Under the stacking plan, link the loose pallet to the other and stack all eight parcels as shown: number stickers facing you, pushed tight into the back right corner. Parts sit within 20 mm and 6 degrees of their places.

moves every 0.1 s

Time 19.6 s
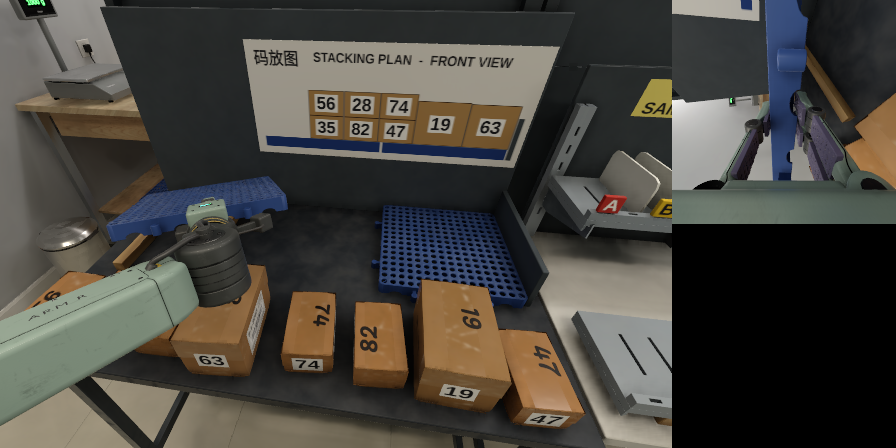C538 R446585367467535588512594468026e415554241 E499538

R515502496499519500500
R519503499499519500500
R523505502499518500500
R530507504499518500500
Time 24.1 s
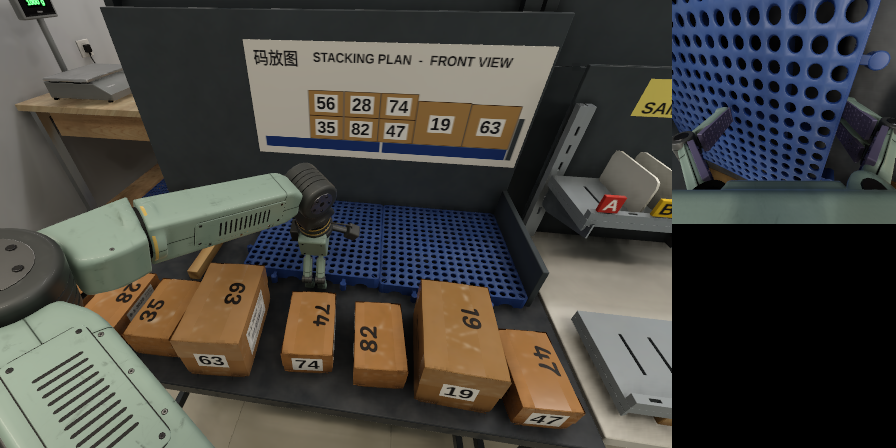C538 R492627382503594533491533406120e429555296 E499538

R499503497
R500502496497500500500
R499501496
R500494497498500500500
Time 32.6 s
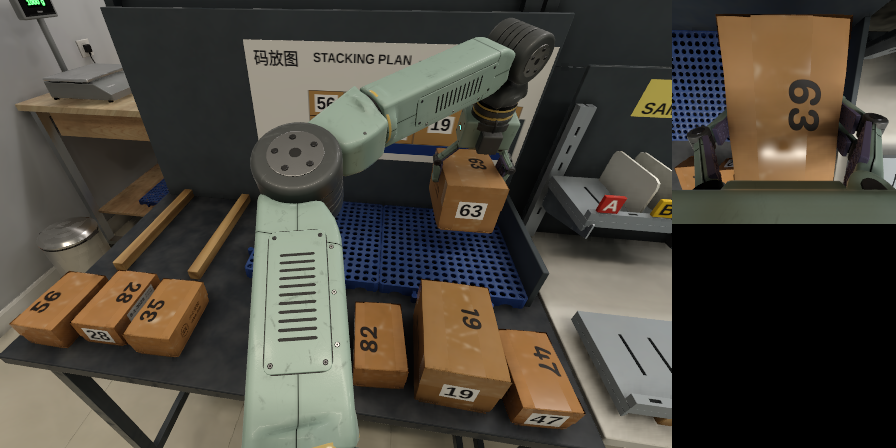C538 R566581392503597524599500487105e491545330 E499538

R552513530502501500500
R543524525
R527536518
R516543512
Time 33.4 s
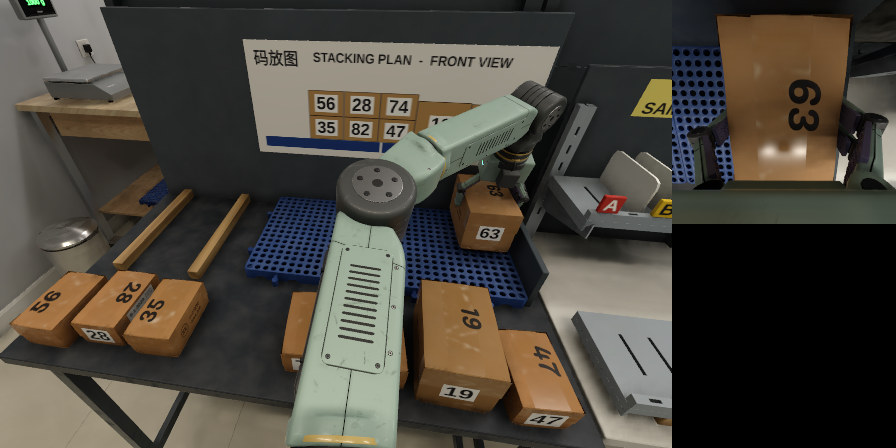C538 R586604404503597526599500487105e513558334 E499538

hold
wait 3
R499498500
hold
R499498500
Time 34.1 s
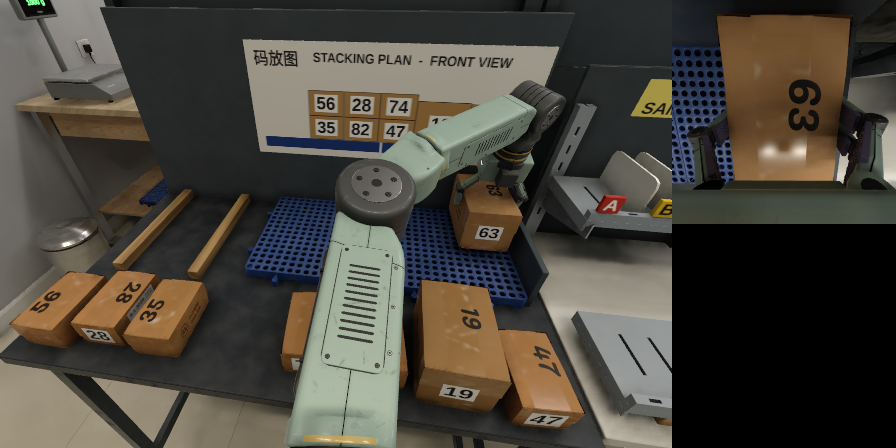C538 R585603404503597526599500487105e512558334 E499538

R500498500500501500500
hold
R500500500
R501505505
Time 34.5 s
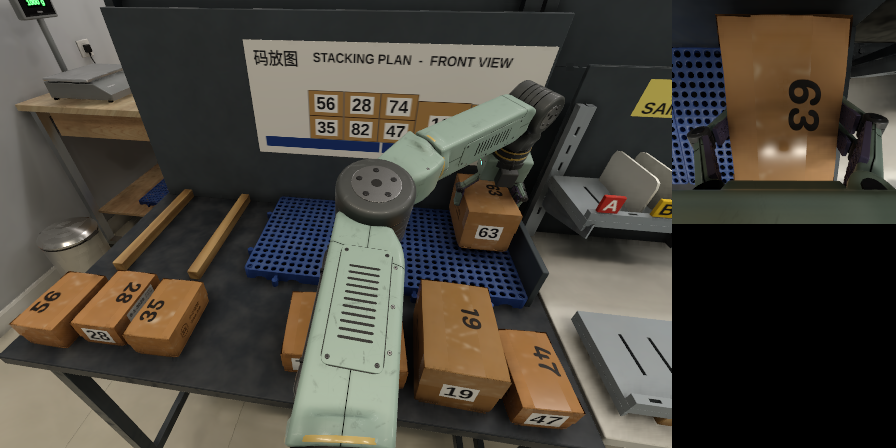C538 R585603404503597526599500486105e512558334 E499538

R501511510
R501513510
R501512507500500500510
R501506503500500500505
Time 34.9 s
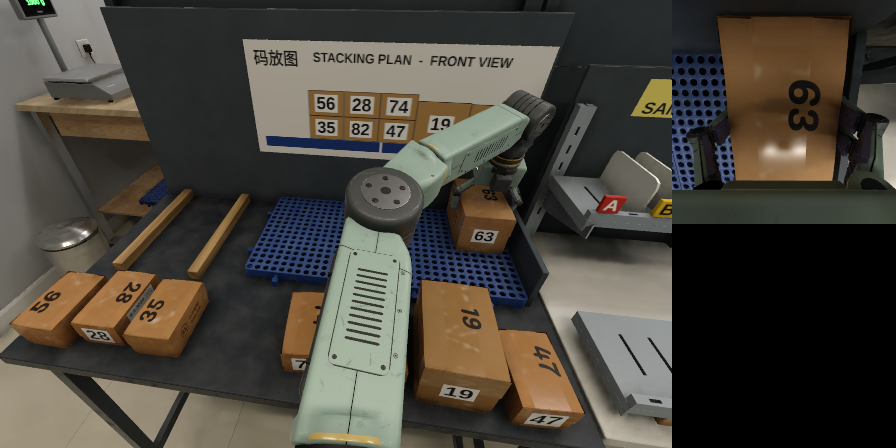C538 R586608408503597525599500486107e515561334 E499538

hold
hold
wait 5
R501501500
hold
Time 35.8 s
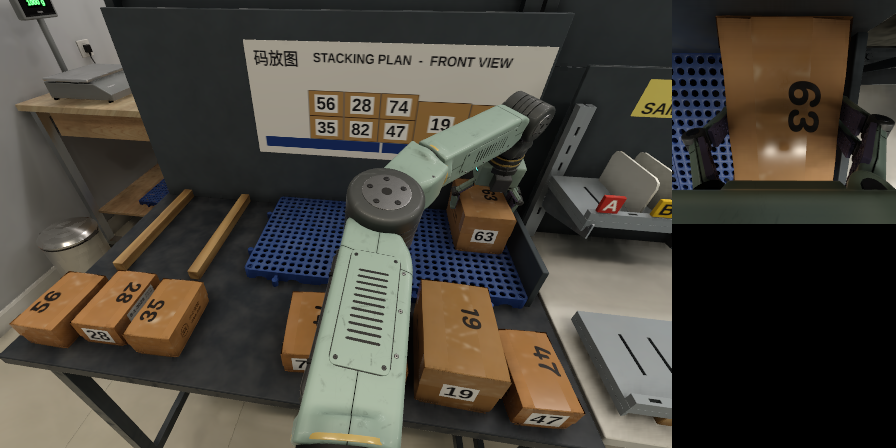C538 R586609408503597525599500486110e516561334 E499538

hold
hold
R499487499
R499473497
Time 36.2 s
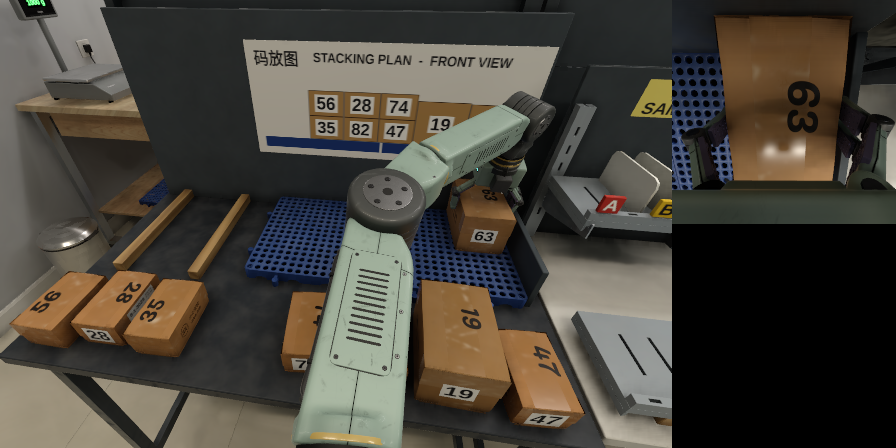C538 R586608408503597525599501486110e516560334 E499538

R500461496
R500458495
R500455495
R499454495
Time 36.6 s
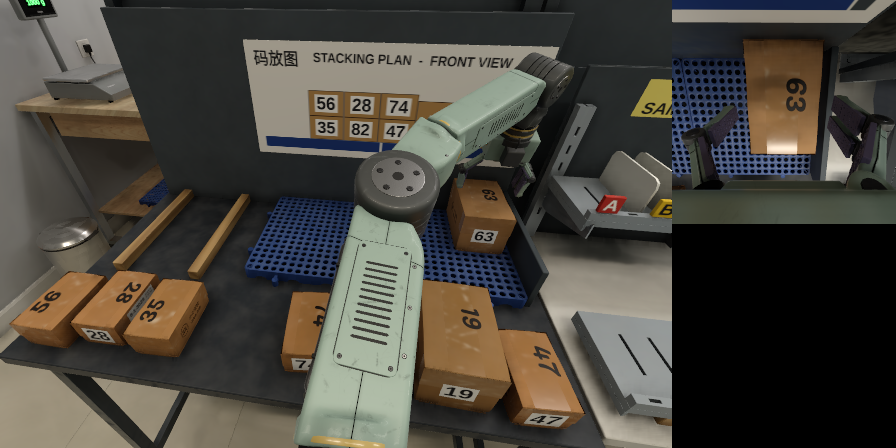C538 R586591406503597525599500486110e519553331 E499538

R499454495
R499455495
R498455492
R496456488
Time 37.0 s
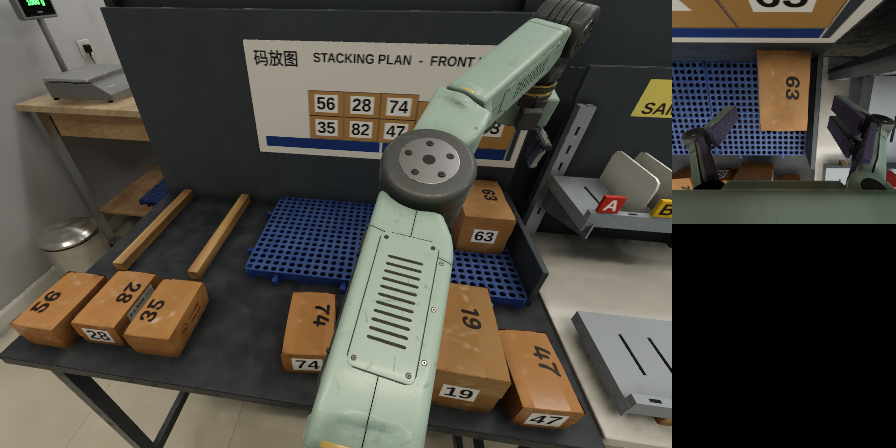C538 R585572404503597525599500486110e525545326 E499538

R492467479
R487480470
R481499463500500500500
R480513459
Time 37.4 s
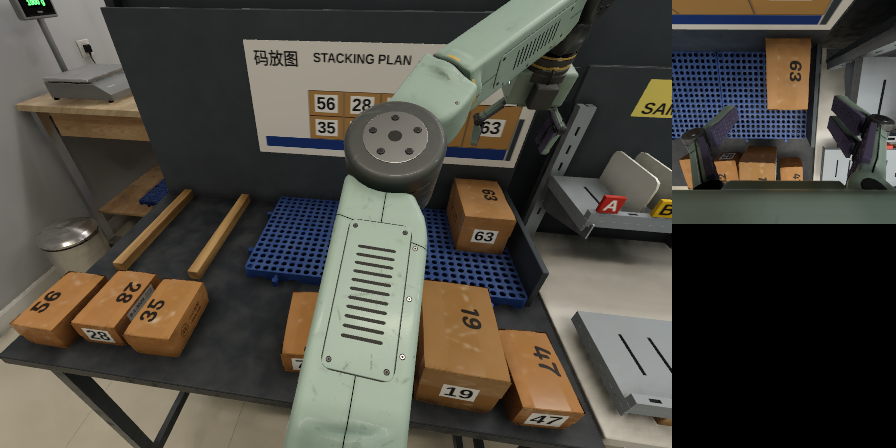C538 R581563393503596526599500486110e512538326 E499538

R478523454500501500504e438503505
R477527450e442505501
R475531448e448514502
R474532446e454521503
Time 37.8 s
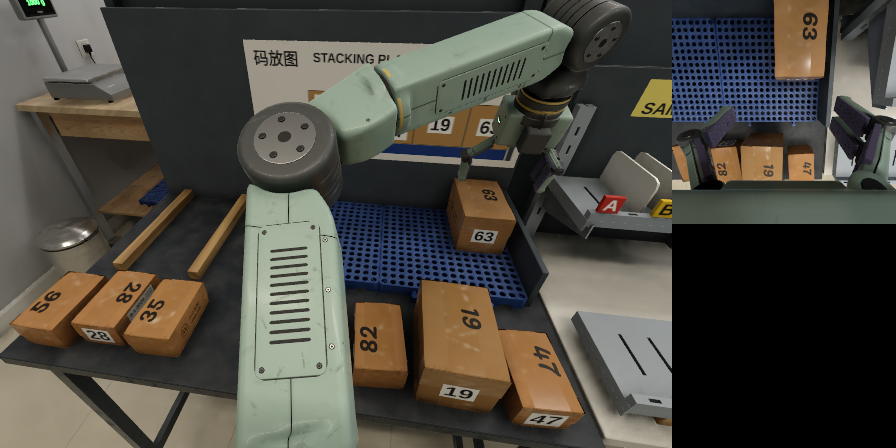C538 R572573373504596527599501485114e488540327 E499538

R475532447498501500500
R475531447
R474531446498501500506
R474532446
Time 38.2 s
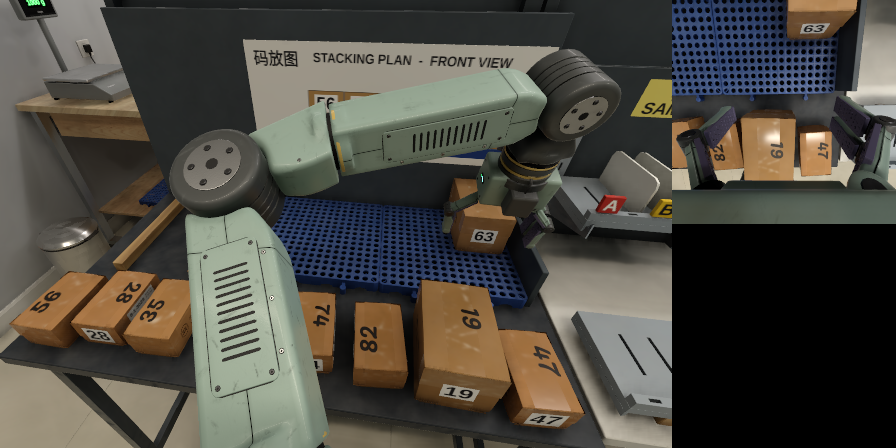C538 R561585351504596527599500484115e471546325 E499538

R475532447
R477530449
R480525457e479511494
R485519468499501500500
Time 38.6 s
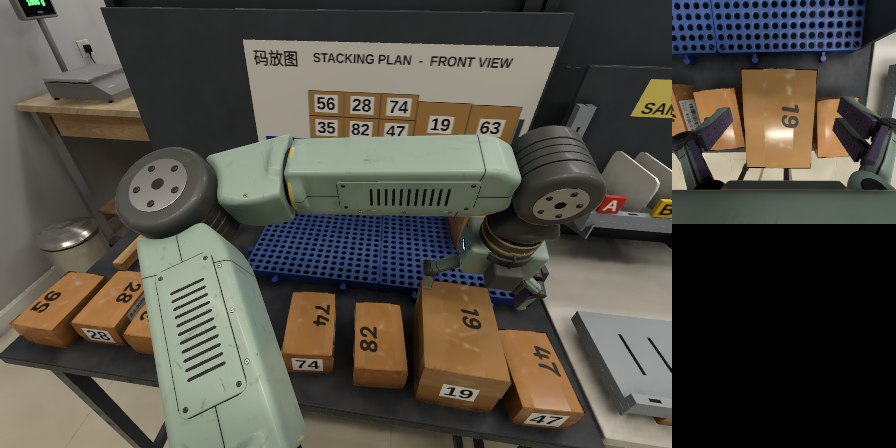C538 R552597331504596527599500483120e460549321 E499538

R491512480
R496506491
hold
hold
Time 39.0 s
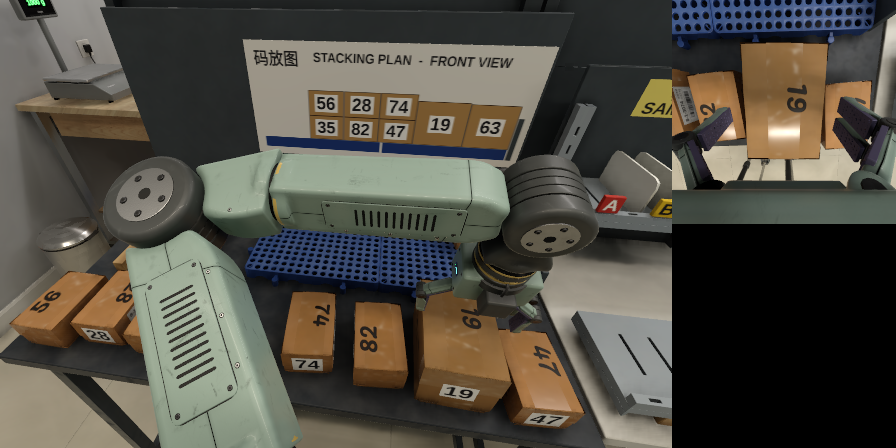C538 R550600326505596526598500483120e457550321 E499538

hold
hold
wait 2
R500508501
R500517502
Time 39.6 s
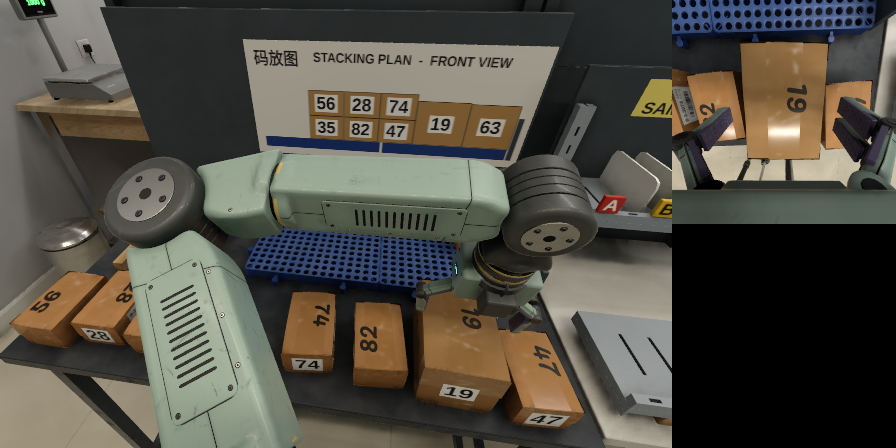C538 R550601326505597526598500483120e458551321 E499538

R500520502
R500517500
R500514500
R499514500
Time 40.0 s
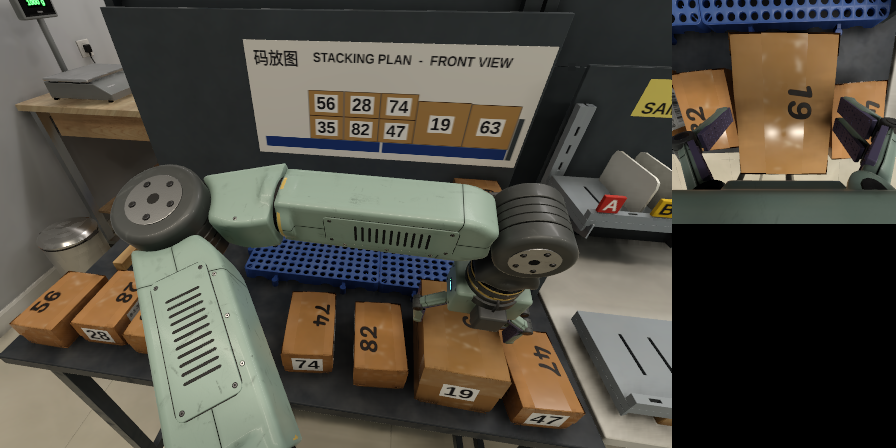C538 R550608327504597526598500482120e457554322 E499538

R500514500
R500514500
R500513500
R500512500
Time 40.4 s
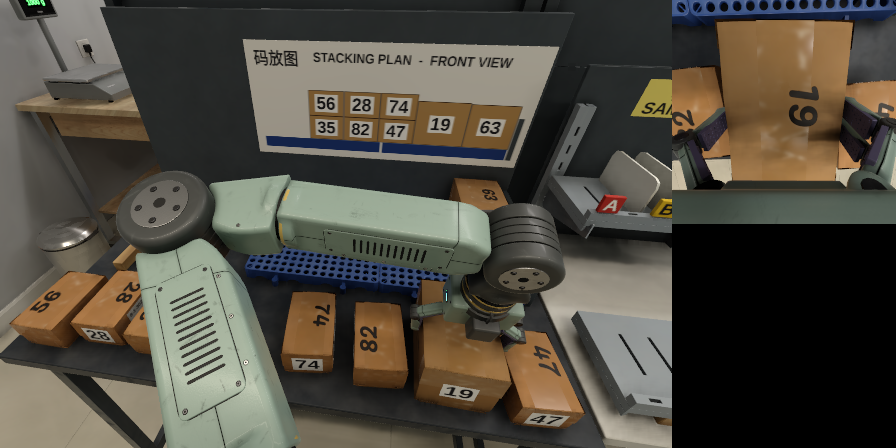C538 R550614327504597526598500483120e457556322 E499538

R500507500
hold
hold
R500500500500500500492
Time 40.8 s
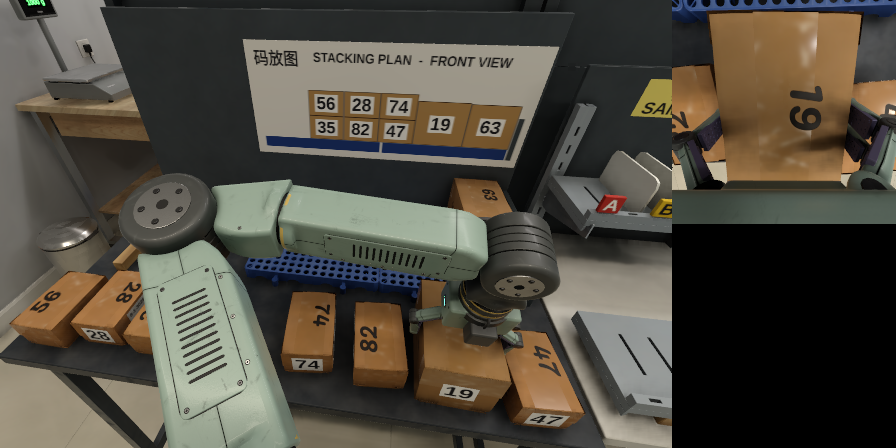C538 R550616327504597526598500483120e457557323 E499538

hold
hold
hold
hold
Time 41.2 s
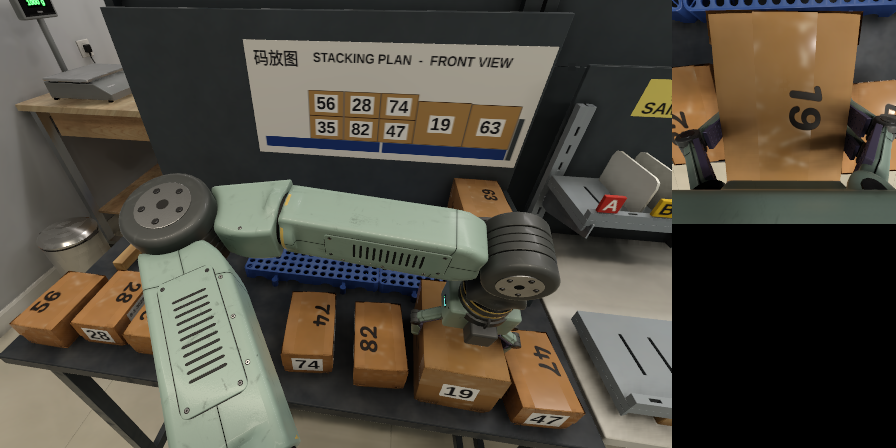C538 R550616327504597526598500482115e457557323 E499538

R500500500500500500496
hold
hold
R500487500
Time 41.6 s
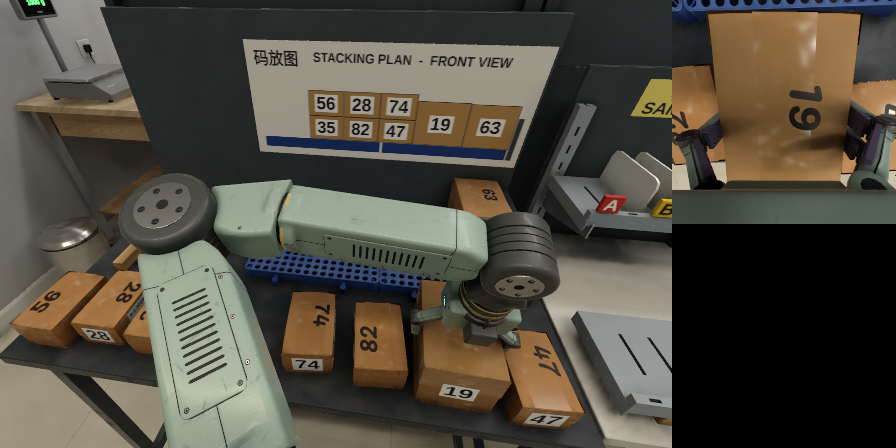C538 R550616327504597526598500483115e457557323 E499538

R500472500
R500458500
R500453500e502484495
R500450501
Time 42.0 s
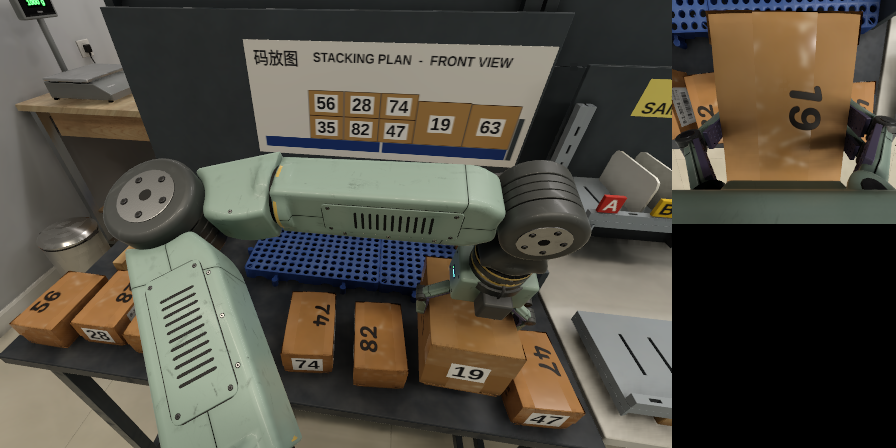C538 R549599327505597526598500482115e457551321 E499538

R500450503
R501453512500499500500
R502455524
R503466542
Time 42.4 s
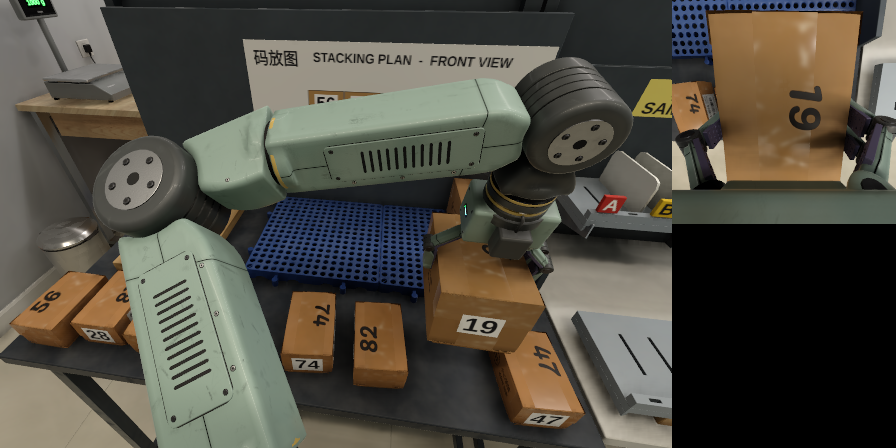C538 R550580333504597525599500483115e459544319 E499538

R503480555e511502507
R503491565501499500500
R503497567
R503499570501499500500
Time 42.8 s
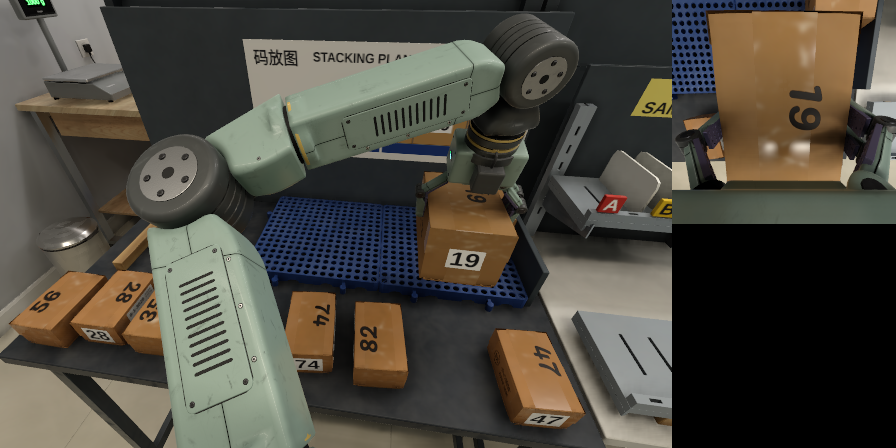C538 R551577359504597525599500484115e465545322 E499538

R503500570501499500500
R503500570
R503500568502499500500
R503503567
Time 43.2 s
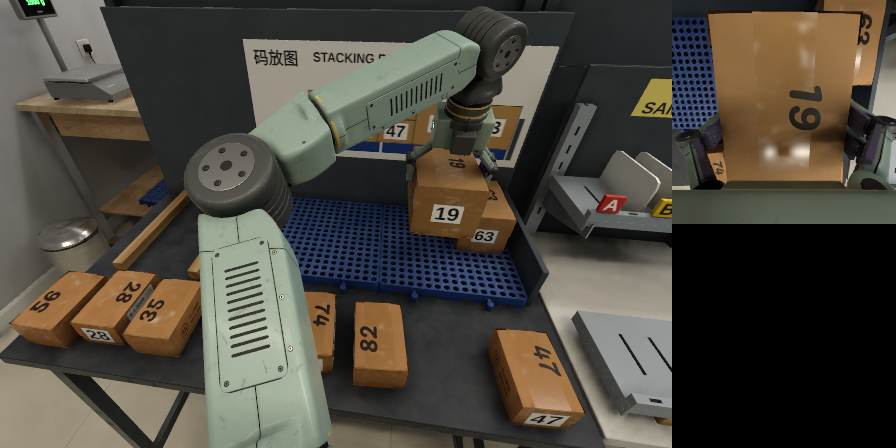C538 R552577387504597524599500485115e475547327 E499538

R504510564502499500500
R503523552
R502535538
R501544523
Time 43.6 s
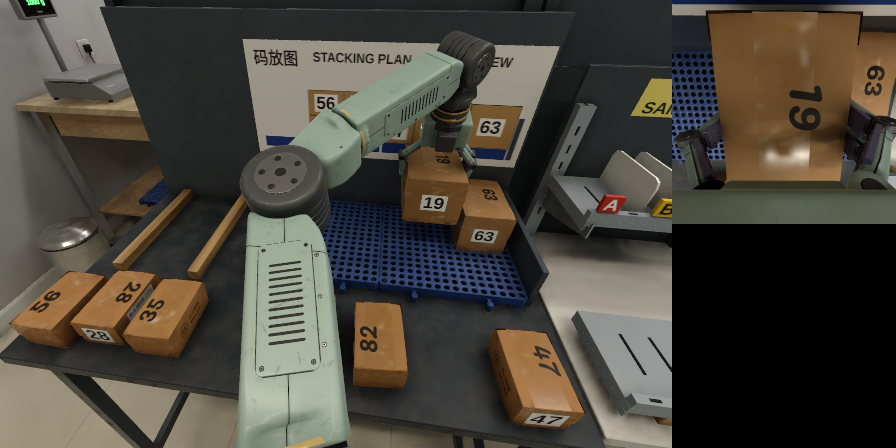C538 R553588407503597525599500486115e487552332 E499538

R501544510
R501539502e491524505
R500529500e493519504
R500516499e496510502
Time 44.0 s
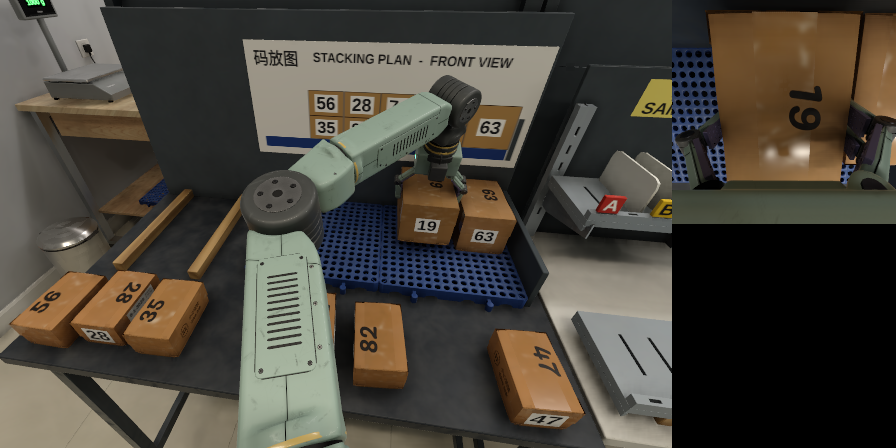C538 R553603408503597526599500486115e485562334 E499538

Re500502501
R501499499
hold
R500500501
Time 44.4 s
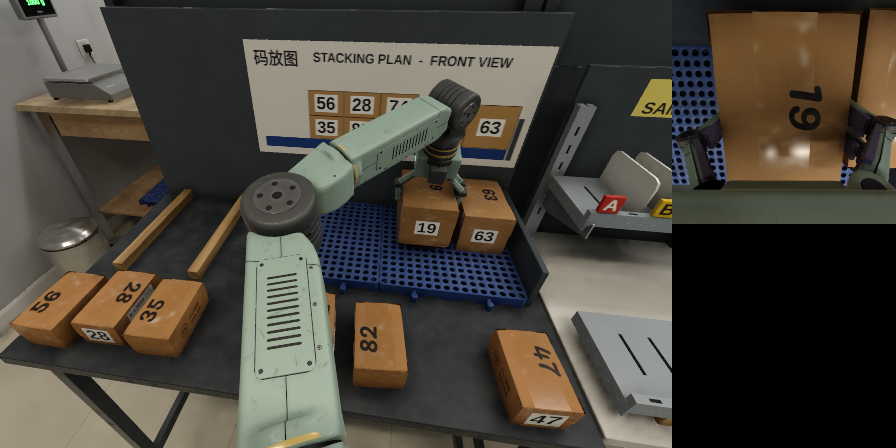C538 R553604408503597526599500486115e484562334 E499538

R501504505
R501510509
R502513510
R500512508500499500510
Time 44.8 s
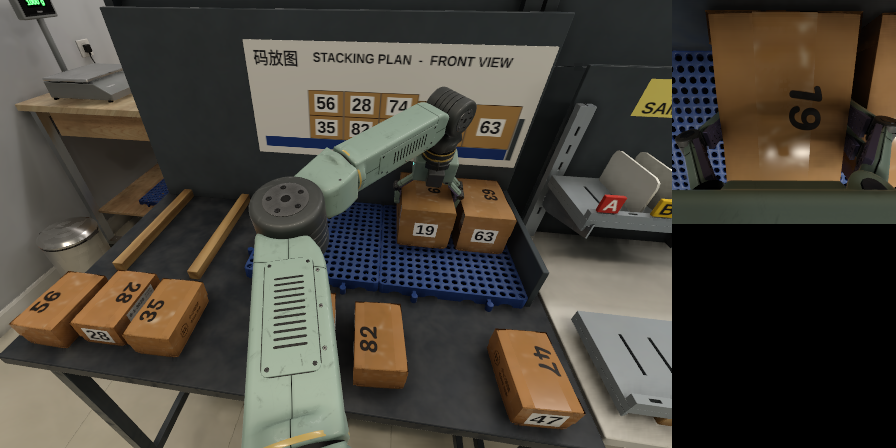C538 R554608412503597525599500486115e486564335 E499538

R501506503
R500501501
hold
hold
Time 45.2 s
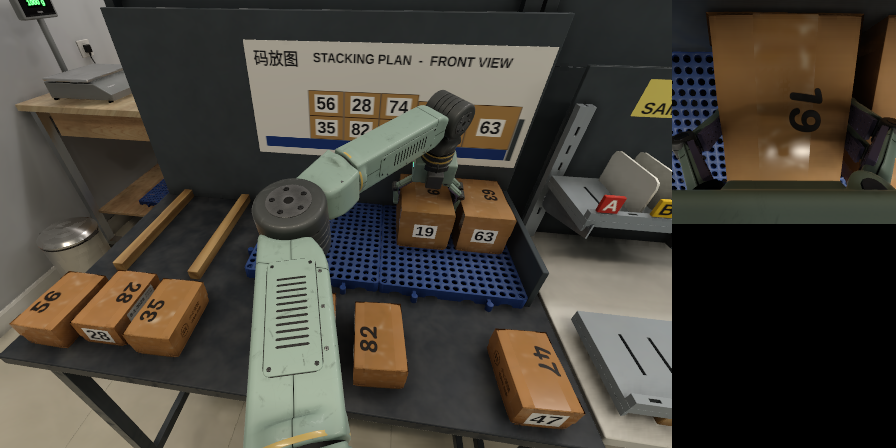C538 R554609413503597526599500486120e487565335 E499538

hold
hold
R500487498
R500473497
R500461496
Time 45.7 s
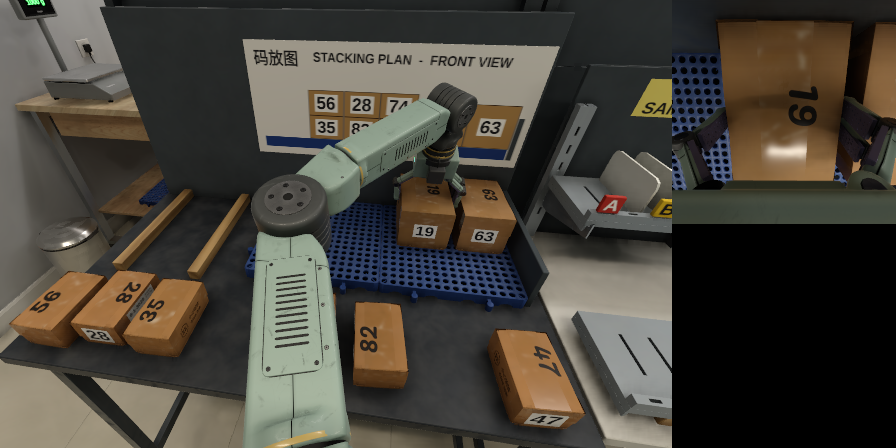C538 R554606412503597526599500486120e487563335 E499538

R499458495
R499455495
R499455495
R500454495
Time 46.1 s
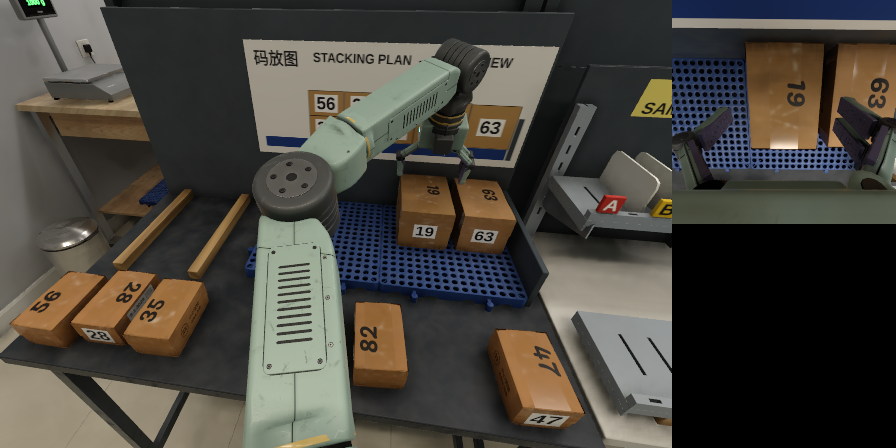C538 R553589410503597526599500486120e490554333 E499538

R500456495
R500456492
R501457487
R505467477
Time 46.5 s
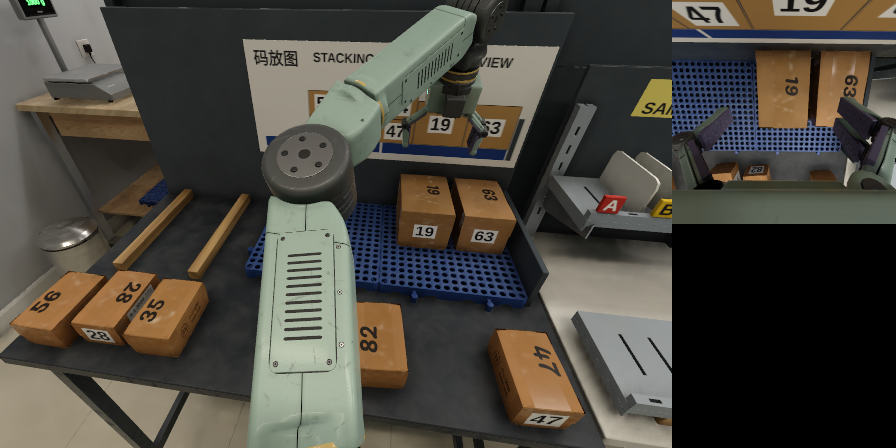C538 R554568406504597526599500486120e495545330 E499538

R508482467500500500494
R511502456500499500500
R513517449
R514528444499499500500
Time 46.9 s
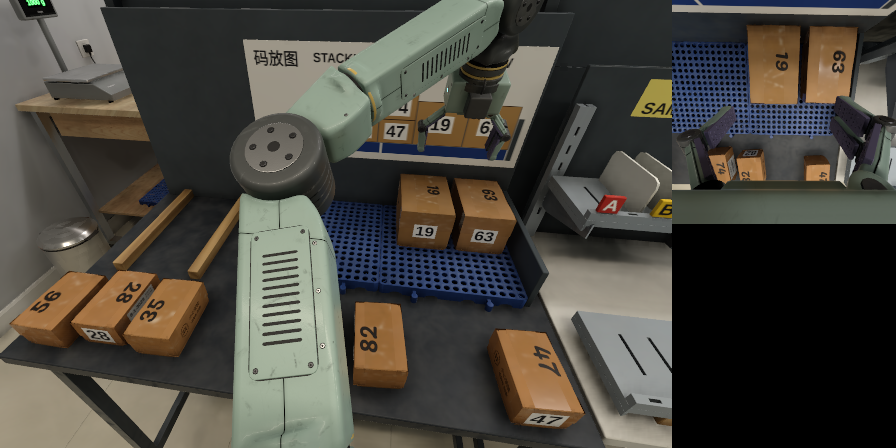C538 R558566390503596527599500487114e486542328 E499538

R515532443499499500494
R515533443e484511501
R515532444499499500500e489511502
R515533443
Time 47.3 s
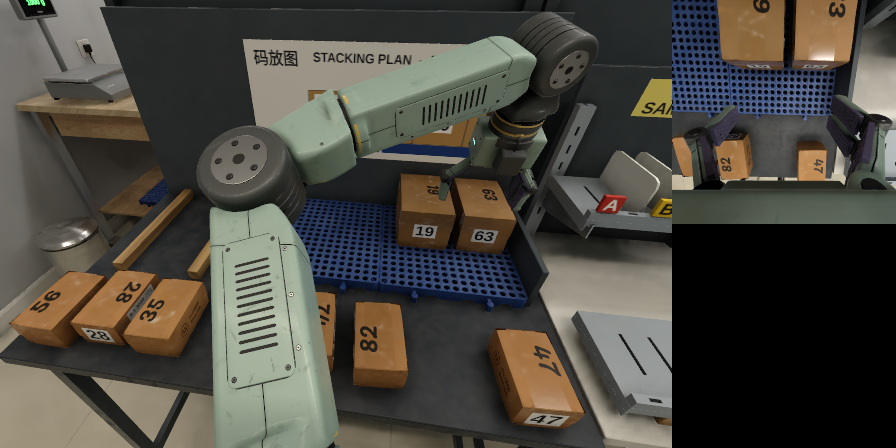C538 R564579367503596527599501488108e479545327 E499538

R515533443499498500494
R515532444
R516533442
R516532443498499499500
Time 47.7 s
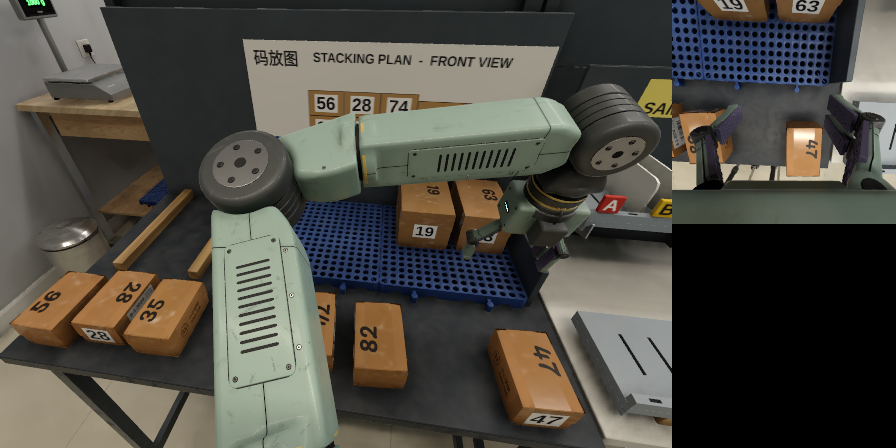C538 R570592344502596527600501490102e479547328 E499538

R515532443498499499493e517505506
R515531446499499500500e522505507
R513528451
R510521461499499500500
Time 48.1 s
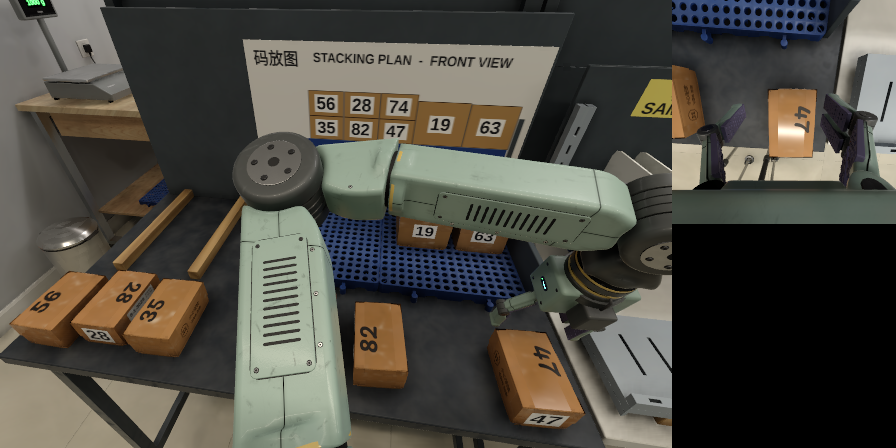C538 R576604322502596527600501492095e488548330 E499538

R507515472
R504508486
R502503495
hold
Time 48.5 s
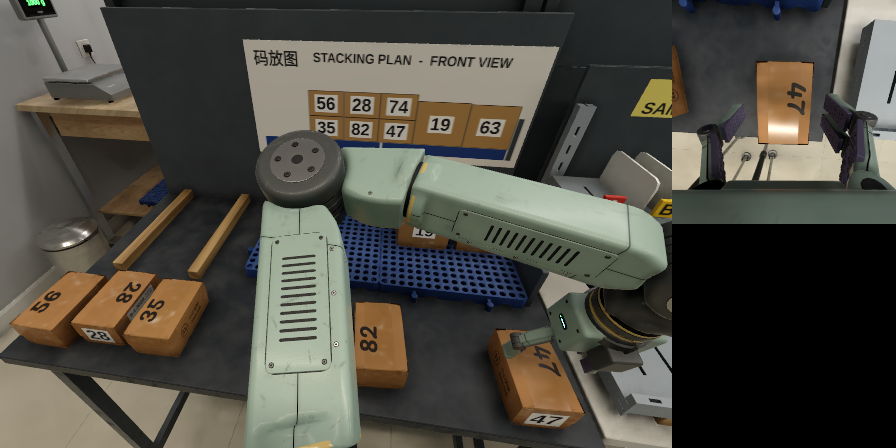C538 R578608315502597526600500493095e493548331 E499538

hold
hold
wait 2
R499511499
R499522499
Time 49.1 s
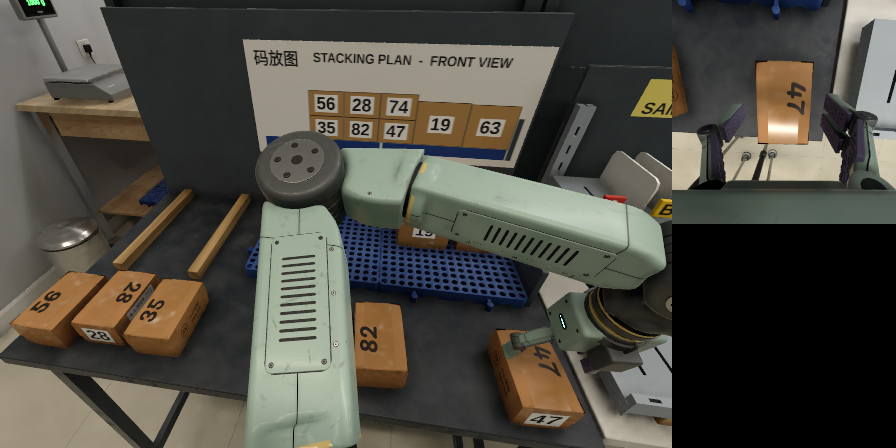C538 R578610315502597526600500493095e492548331 E499538

R499528499
R500528499
R500526499
R500522500
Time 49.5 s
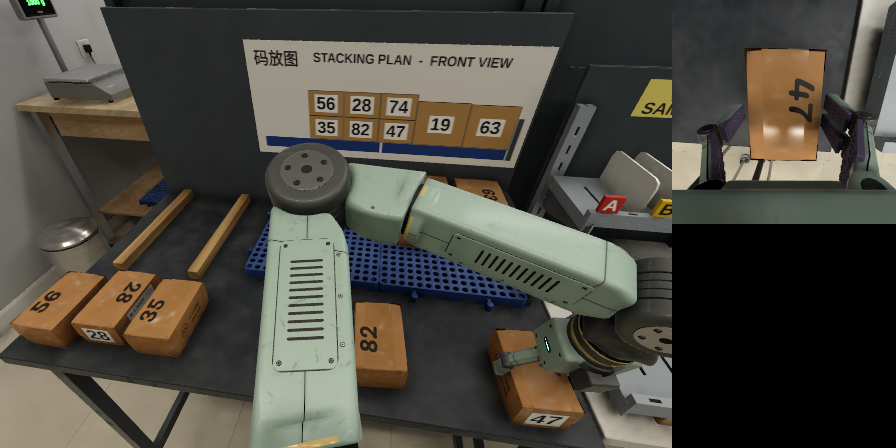C538 R578621314501597526600501492095e494552333 E499538

R500514501
R500505500
hold
R500499500500501500485
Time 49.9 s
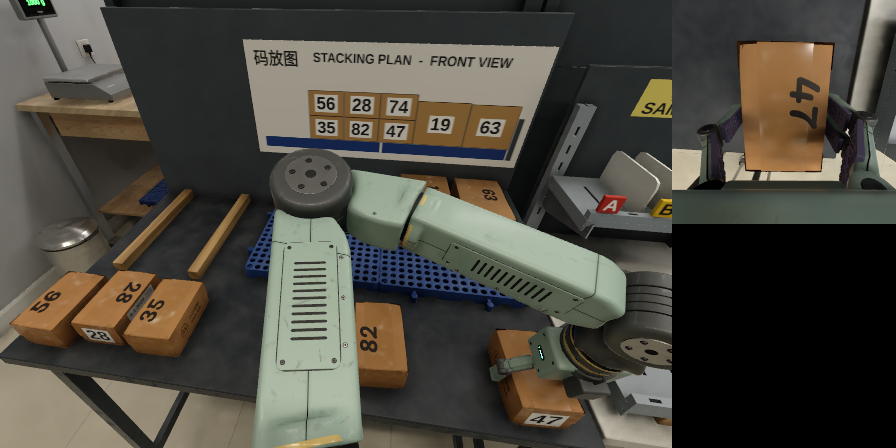C538 R578624314502597526600500492095e494554333 E499538

hold
R500500500500500500500
hold
hold
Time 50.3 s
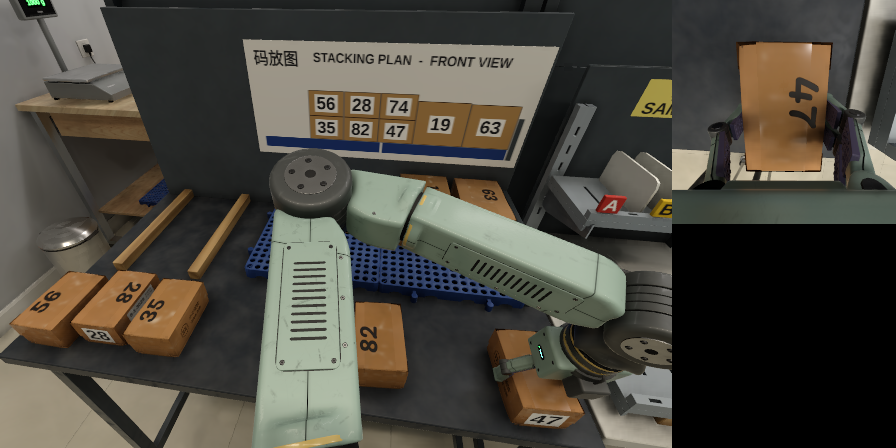C538 R578624314502597526600500492082e494554333 E499538

hold
R500487500
R500473500
R500460500e495486495
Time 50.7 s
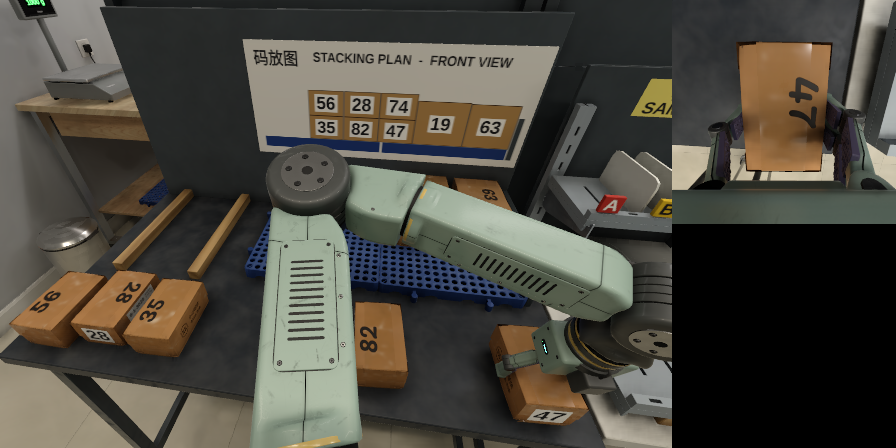C538 R578621314502597526600500492082e493552332 E499538

R500454500
R500453501
R499453503
R495453510
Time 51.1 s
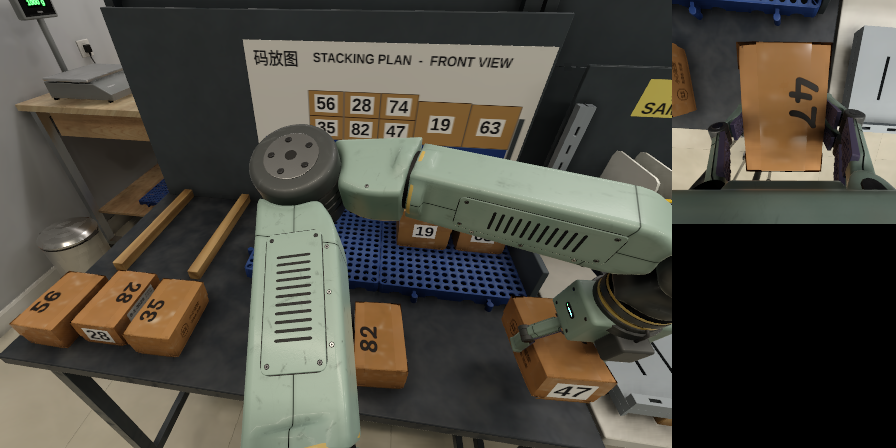C538 R578603314502597526600500492082e491545330 E499538

R489455520
R482466535e475500496
R476477547500501500500
R472489555
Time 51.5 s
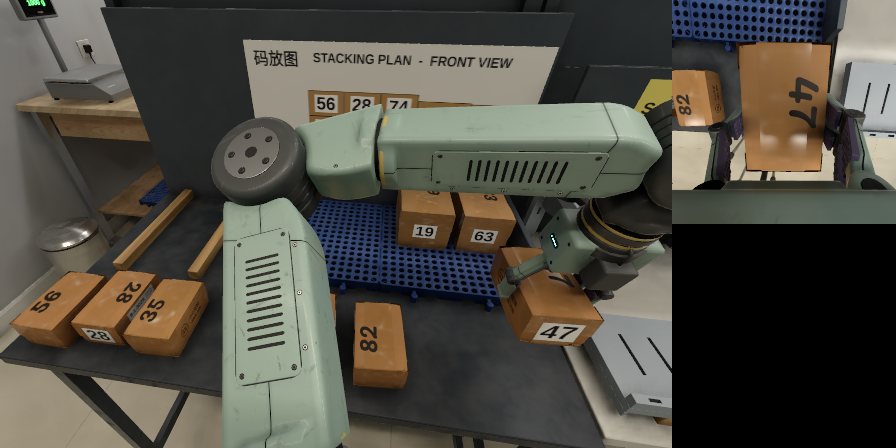C538 R571586328502597525600500491082e482543327 E499538

R469495558501501500500
R468498561
R469498559501501500500
R468498561e481514498
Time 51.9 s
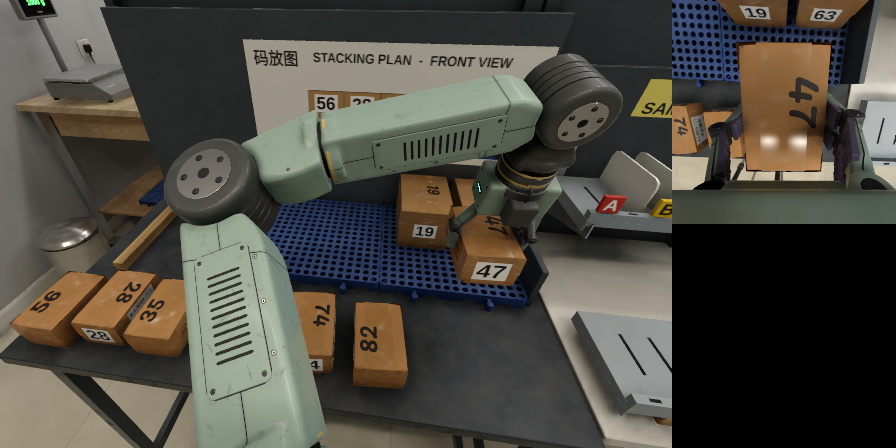C538 R558584352503597525599500490082e470549326 E499538

R469498559501501501500
R469498560
R470497559501501500500
R469497560501501500500
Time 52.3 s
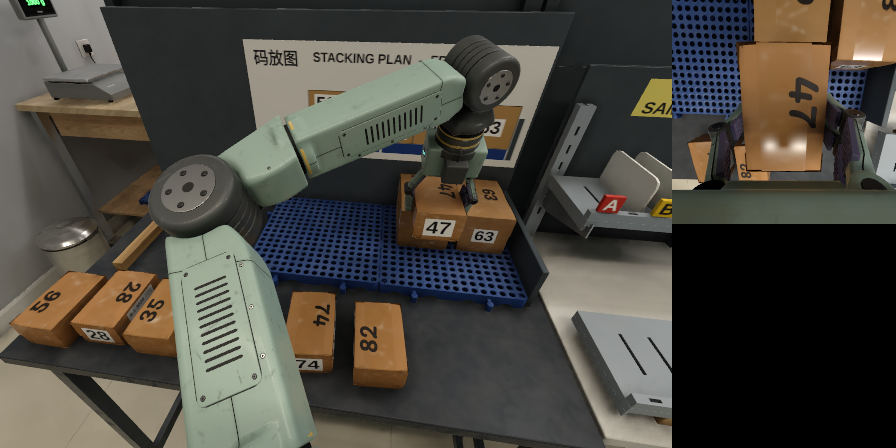C538 R545583376503597525599500488082e465553325 E499538

R469498560501501500500
R469498561501501500500
R470500559501501500500
R472507556
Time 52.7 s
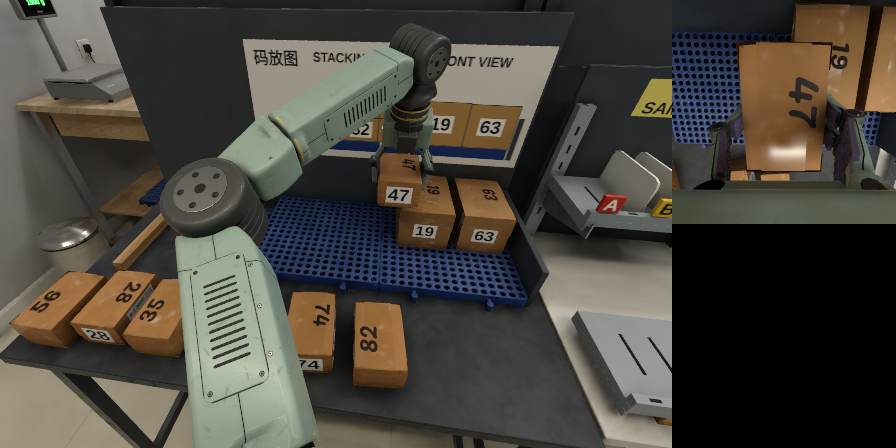C538 R532583401503597525599500487082e468554327 E499538

R477518548
R483531537
R490541523501501500500
R496547511
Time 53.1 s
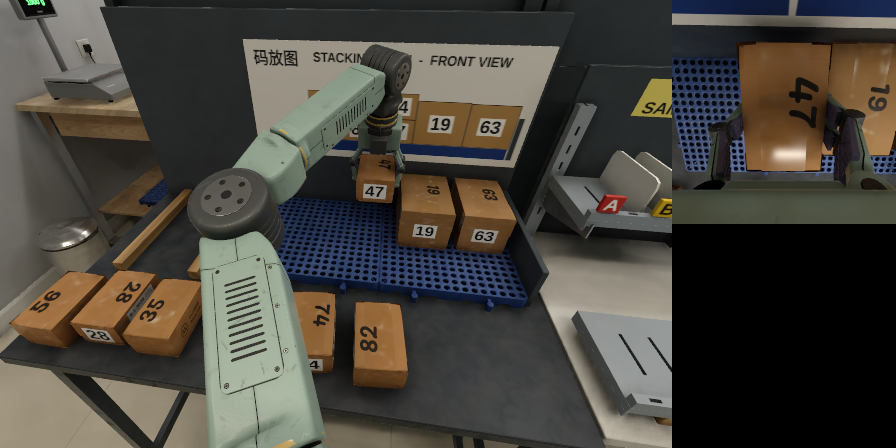C538 R524594416504597524599500486082e471560330 E499538

R500547504e490527502
R502538501e492522501
R501529499501500500500e493516500
R500515499e496508500
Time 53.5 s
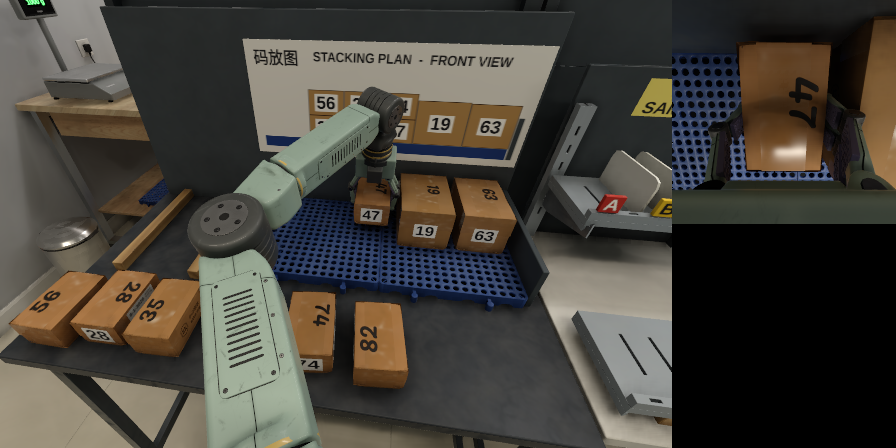C538 R523610417504597525599500486082e468569331 E499538

Re498504500
hold
hold
R501506505
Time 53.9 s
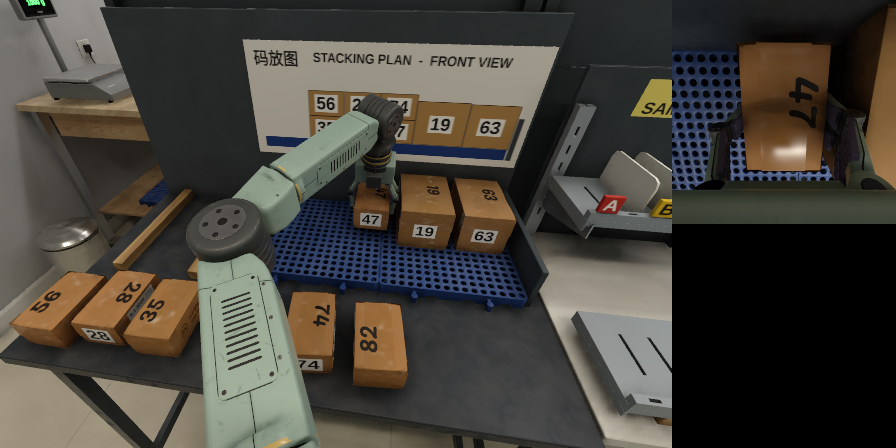C538 R523612417504597526599500486082e467570331 E499538

R502512510
R502515511
R501512508500500500506
hold
